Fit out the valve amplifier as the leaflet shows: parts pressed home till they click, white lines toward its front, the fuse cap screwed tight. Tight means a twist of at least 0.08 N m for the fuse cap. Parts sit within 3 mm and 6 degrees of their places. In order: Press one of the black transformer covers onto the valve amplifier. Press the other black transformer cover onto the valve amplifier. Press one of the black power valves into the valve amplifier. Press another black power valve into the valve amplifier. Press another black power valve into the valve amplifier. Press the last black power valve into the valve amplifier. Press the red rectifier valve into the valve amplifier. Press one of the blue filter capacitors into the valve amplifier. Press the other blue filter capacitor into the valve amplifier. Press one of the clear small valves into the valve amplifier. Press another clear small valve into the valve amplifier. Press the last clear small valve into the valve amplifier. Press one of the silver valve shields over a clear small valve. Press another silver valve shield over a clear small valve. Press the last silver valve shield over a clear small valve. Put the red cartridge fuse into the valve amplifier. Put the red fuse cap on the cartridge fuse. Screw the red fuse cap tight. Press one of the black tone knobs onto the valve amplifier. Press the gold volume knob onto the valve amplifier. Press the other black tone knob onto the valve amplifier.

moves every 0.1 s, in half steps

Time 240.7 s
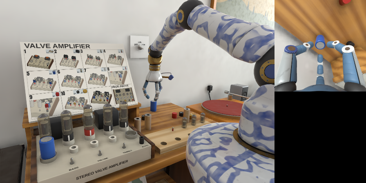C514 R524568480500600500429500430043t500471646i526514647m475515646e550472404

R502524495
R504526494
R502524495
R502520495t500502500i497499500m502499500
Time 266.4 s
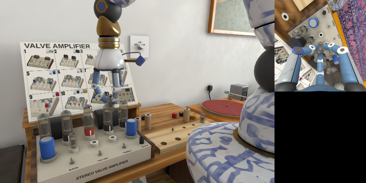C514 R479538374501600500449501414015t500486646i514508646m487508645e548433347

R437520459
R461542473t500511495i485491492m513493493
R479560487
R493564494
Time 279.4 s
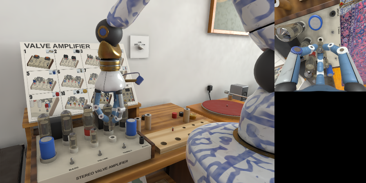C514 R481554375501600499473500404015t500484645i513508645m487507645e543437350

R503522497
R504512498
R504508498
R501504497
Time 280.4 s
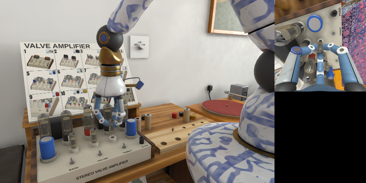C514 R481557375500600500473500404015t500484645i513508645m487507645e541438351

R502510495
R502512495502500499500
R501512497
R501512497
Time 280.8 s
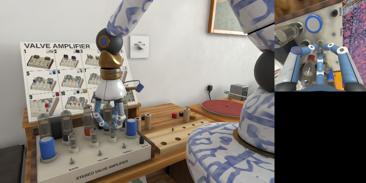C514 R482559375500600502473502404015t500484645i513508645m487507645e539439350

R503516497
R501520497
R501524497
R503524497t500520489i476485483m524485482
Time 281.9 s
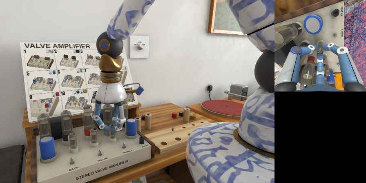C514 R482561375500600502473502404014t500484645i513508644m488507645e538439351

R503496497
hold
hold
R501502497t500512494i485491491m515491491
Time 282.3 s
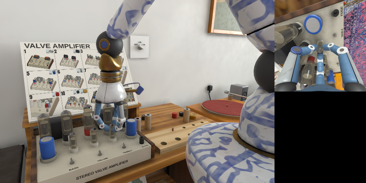C514 R482561375500600502473502404014t500484645i513508645m488507645e539439351

R501504497t500500499i499500500m501500500
Rt500499500i501500500m499500500
R501506497t500499500i501501500m499501500
Rt500499500
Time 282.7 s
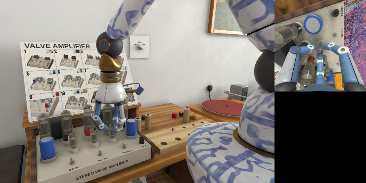C514 R482562375500600502473502404019t500482645i515509645m485508645e538439351

hold
R503500497
R503488497
R503474497t500498500i502501500m498501500
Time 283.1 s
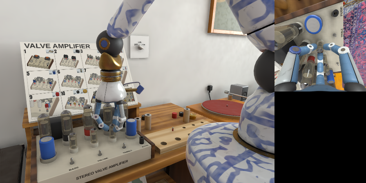C514 R482560375500600502473502404020t500481645i515509645m485509645e539439351

R505454496t500494501i506503501m493504500
R510442498t500494501i507504501m492504500
R527446497500502500500t500495501m494503501
R547460498
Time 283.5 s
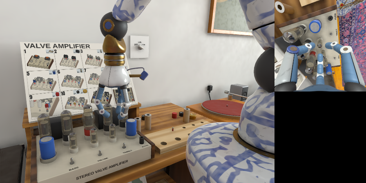C514 R486548375500600502472502404034t500475646i521513646m478513646e547434349

R571480499499506498500i502501501m499501501
R585496502499508498500t500499500
R585506517500508500500
R575512534500508500500
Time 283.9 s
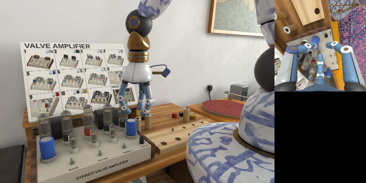C514 R503548378499600501467501406037t500474646i523513647m477513647e560429346

R560514557499508498500
R546514579499510498500
R531512591499510498500
R518512596502510499500e449530565
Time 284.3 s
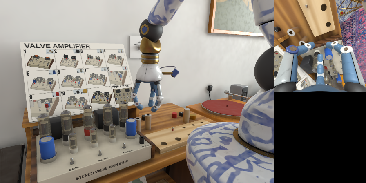C514 R512550396500600500460500408037t500474646i523513647m477513647e560430352

R513512599502510499500e445536571
R508516598502510499500e445542577
R507526590500508500500
R505536576500506500500
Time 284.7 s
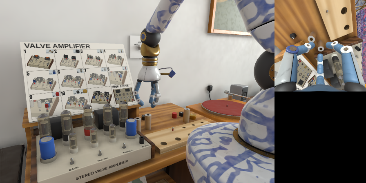C514 R513555417500600499454499411037t500474646i523513647m477513647e554436363

R504546552503504501500
R502548532
R501536513
R501524502
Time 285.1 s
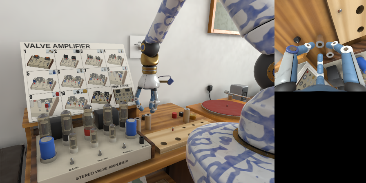C514 R513563424500600499453500411037t500474646i523513647m477513647e549441372

R501514497
R500506496
R500502496
hold
hold
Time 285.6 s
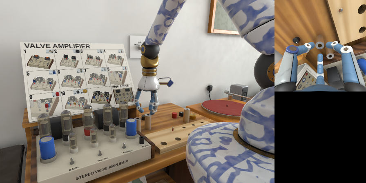C514 R513565424500600500453500412037t500474646i523513647m477513647e548442372

R501510497
R500520500
R500526500
R501526497
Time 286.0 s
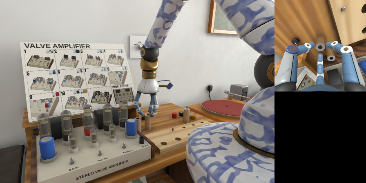C514 R513568424500600500453500412037t500474646i523513647m477513647e547444374

R503524497
R501520497t500502500i497498500m502499500
R501514497t500504500i495497500m504497500
Rt500504500
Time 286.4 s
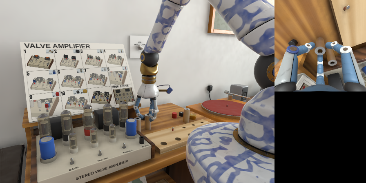C514 R513573424500600500453500411033t500476646i521512647m479512647e545446376

R503502497t500504500i496497499m504497500
Ri496497498m503498498
Rt500509496i487492493m512493494
Rt500510495i486492493m513493493
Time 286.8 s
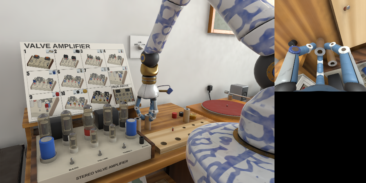C514 R513573424500600500453500412026t500478647i518510646m482510646e545446376

Rt500511495i485492493m513493494
Rt500513494i484491491m515491492
Rt500514493i482489490m518490490
R501490497i483489490
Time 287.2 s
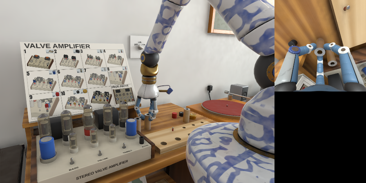C514 R513573424500600500453500412023t500480645i516510646m483509645e545446376

R501478497t500514494
R501462497
R501448497
R501430497
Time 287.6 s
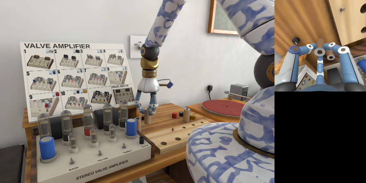C514 R513566424500600500453500412023t500480646i516510646m483509645e549442373

R501416497t500515493i482488489m518489490e505490485
R503404497t500517492i479487488m520488488
R500400496499502498500t500519490i477486485m522487486
R498406494t500520490m523486485
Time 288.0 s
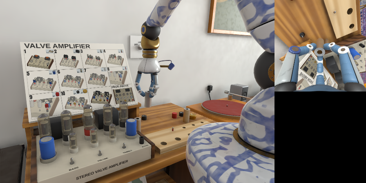C514 R513544424500600501453500412023t500480646i516509645m483509645e555435363

R492418486
R476436469500502500500t500519490m523487486
R459452452500506500500
R443470435497510499500
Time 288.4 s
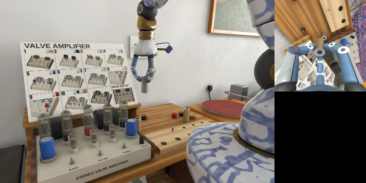C514 R508529418500600501451501413023t500480645i516509645m483509645e560432356

R434484424498512501500
R430494421500512500500
R430498419500512500500
R430500419498514501500
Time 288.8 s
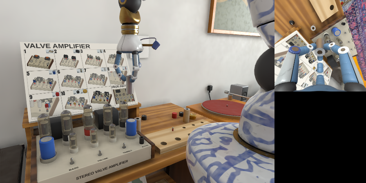C514 R493527401500600501443501418023t500480645i516509645m483509645e556431352

R430500421498514501500
R430500421498514501500
R431500418499512503500
R431500418501512502500
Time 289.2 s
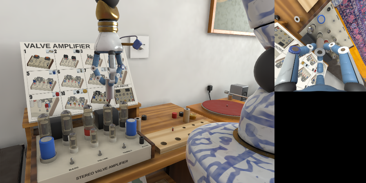C514 R477527384500600500435500424023t500480645i516509645m483509645e550433349

R432500420500514500500e431532496
R430508421498514501500e428536493
R434516424499512503500
R445530436501508502500
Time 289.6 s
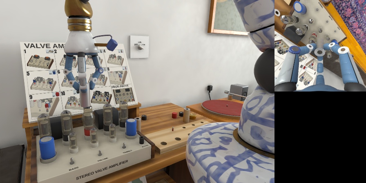C514 R462528367501600500427501431023t500480645i516509645m483509645e539438344

R460542450501504502500
R476552469t500519490m522485486
R492554486
R500542494
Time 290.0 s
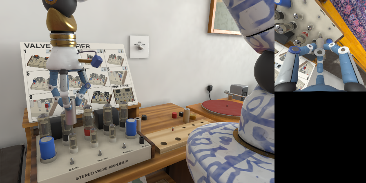C514 R455538360500600501426501433023t500480645i515509645m483509645e532442342

R501526497
R502514499t500517491i481487488m520488488
R504508498t500513494i486489492m516490492
hold
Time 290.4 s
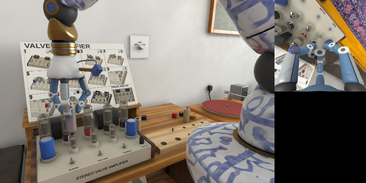C514 R455542360500600500426500433023t500480645i516509646m483509645e531443343

R503502497500502500500i485489491
Rm516490491
R501500497500500500500
hold
